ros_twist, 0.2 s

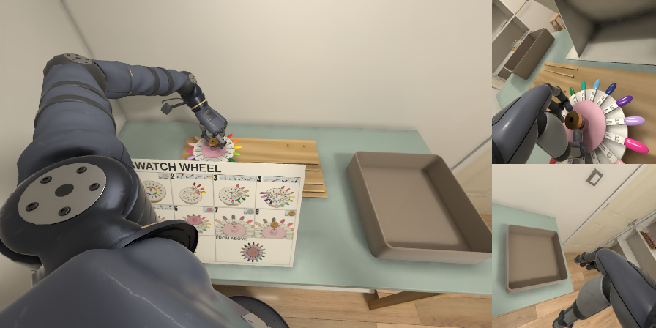R 475 -183 417, 0 0 -100, 100 0 0, 96, tips 15 -12 123, 21 106 124, 4 106 125, -13 107 122, -28 104 102. L 428 501 79, 0 -1 -100, -10 100 -1, 21, tips 17 -21 107, 17 -70 108, 6 -45 64, -10 -42 57, -22 -41 51. Base. Head 43 51. Camera 106 51 645, 46 42 -78, 68 -74 0

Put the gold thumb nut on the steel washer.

right_twist: {linear: {x: 0.000, y: 0.000, z: 0.000}, angular: {x: 0.00, y: 0.00, z: 0.00}}
right_gripper: {position: 0.096}
right_thumb: {thumb_x: 0.000, thumb_y: 0.000, thumb_z: 0.000}
right_index: {index_x: 0.000, index_y: 0.000, index_z: 0.000}
right_middle: {middle_x: 0.000, middle_y: 0.000, middle_z: 0.000}
right_ring: {ring_x: 0.000, ring_y: 0.000, ring_z: 0.000}
right_little: {little_x: 0.000, little_y: 0.000, little_z: 0.000}
left_twist: {linear: {x: 0.001, y: -0.001, z: 0.002}, angular: {x: 0.03, y: 0.00, z: 0.00}}
left_gripper: {position: 0.022}
left_thumb: {thumb_x: 0.000, thumb_y: -0.010, thumb_z: -0.005}
left_index: {index_x: 0.000, index_y: 0.000, index_z: 0.000}
left_middle: {middle_x: 0.000, middle_y: 0.001, middle_z: 0.015}
left_ring: {ring_x: 0.000, ring_y: 0.001, ring_z: 0.021}
left_little: {little_x: -0.001, little_y: 0.005, little_z: 0.018}
cmd_vel: {linear: {x: 0.000, y: 0.000}, angular: {z: 0.00}}
head: {pan: 0.00, tilt: 0.00}
